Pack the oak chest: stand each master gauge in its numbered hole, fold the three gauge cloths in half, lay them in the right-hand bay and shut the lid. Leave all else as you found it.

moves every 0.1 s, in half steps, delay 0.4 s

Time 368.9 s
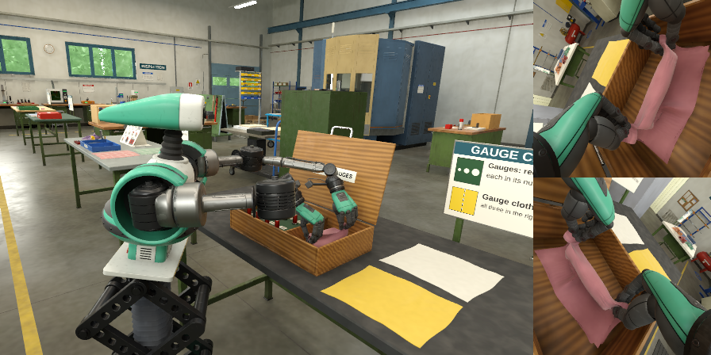C513 R543621520501600499594499466000t516533624i521547625m507545625r487547622l473549609e507559446 L575621550517598512474493596000t514461622i522455624m503454625r487453622l472451610e485564593

R480464526 L481462525
R478466527 L481464525
R477468528 L480466526
R476470531 L478470527
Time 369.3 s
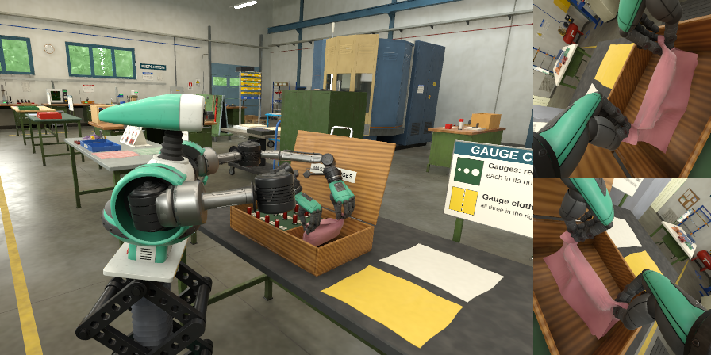C513 R541611524500600500594500466000t516533624i521547625m507545625r487547622l473549609e507556449 L572611554516598513475491596000t514461622i522455624m503454625r487453622l472451610e482559597

R473478534 L477478528
R470488536 L476488531
R469498535 L475496532
R472502532 L475500530e478496520
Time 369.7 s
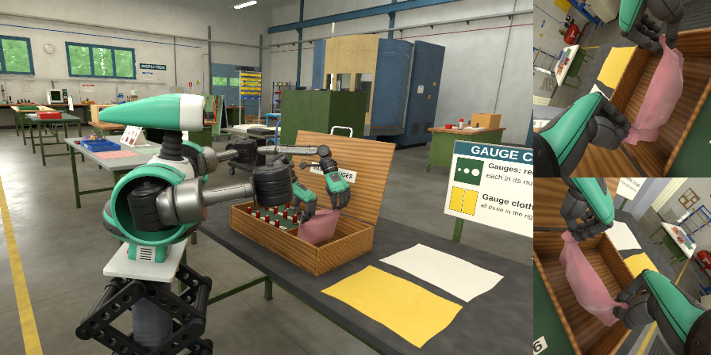C513 R537604530500600500594500465000t516533624i521547625m507545625r487547622l473549609e505552454 L568604560516598513475491596000t514461622i522455624m503454625r487453622l472451610e478557601

R477504526 L482500522
R485502517 L488498514
R493502508
R498500501
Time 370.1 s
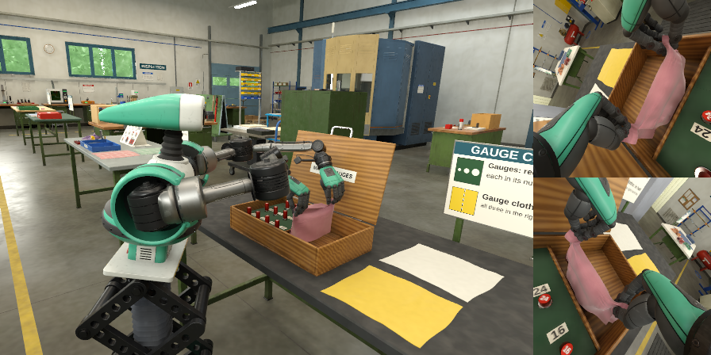C513 R531601537500600500594500465000t516533624i521547625m507545625r487547622l473549609e503551461 L564601566516598513475492596000t514461622i522455624m503454625r487453622l472451610e473557605

hold
hold
hold
hold
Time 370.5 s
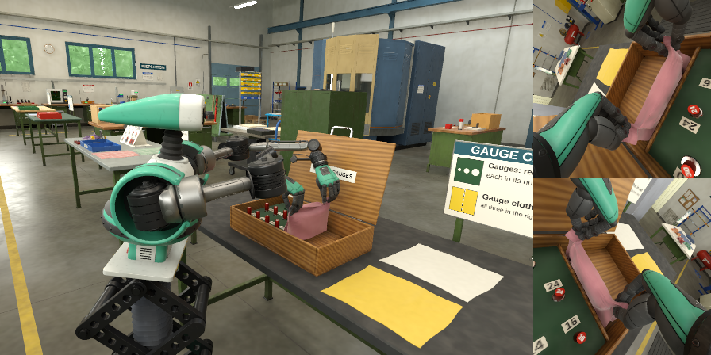C513 R528602541500600500594500465000t516533624i521547625m507545625r487547622l473549609e502551465 L561601569516598513475492596000t514461622i522455624m503454625r487453622l472451610e470556608

hold
L500500500
hold
hold
